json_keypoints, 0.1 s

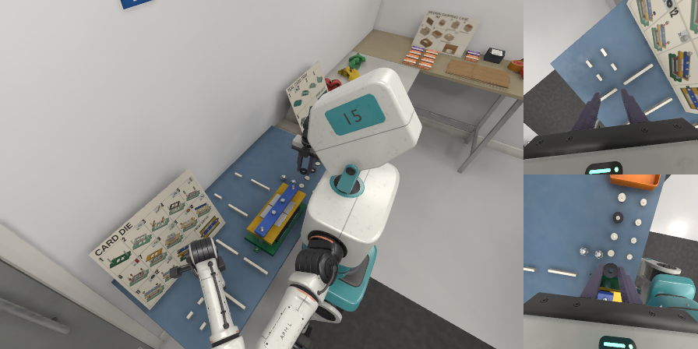R 275 -221 1022, 0 -2 -100, -100 0 0, 35. L 312 385 1002, 0 1 -100, 87 -50 0, 50. Base. Camera 39 569 1896, 33 -57 -75, -86 -51 2
{"right": {"points": [274.4, -218.6, 1142.0, 302.4, -221.0, 1022.2, 247.5, -220.8, 1021.9]}, "left": {"points": [311.4, 384.3, 1121.5, 342.1, 367.4, 1001.5, 281.2, 402.6, 1001.6]}, "base": [0.0, 0.0, 0.000]}

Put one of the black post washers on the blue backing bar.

{"right": {"points": [276.7, -162.3, 1158.1, 299.7, -162.9, 1038.2, 254.6, -162.7, 1038.0]}, "left": {"points": [311.6, 384.3, 1121.7, 342.3, 367.2, 1001.7, 281.4, 402.4, 1001.7]}, "base": [-0.1, 0.0, 0.000]}
